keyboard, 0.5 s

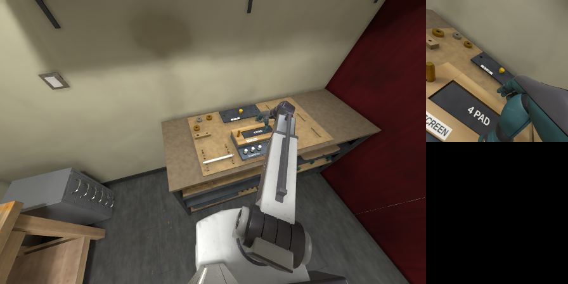R 320 689 664, -3 100 -7, -30 6 95, 90, tips 15 -5 122, 21 99 120, 4 101 123, -13 101 120, -28 91 103. Base. Camera 1658, 0 80 60, 100 0 0

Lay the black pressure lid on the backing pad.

> a36 f15 w96 i1 e1 x37 thumb 0 14 0 index 0 -17 1 middle 0 -17 0 ring 0 -17 0 little 0 -7 2
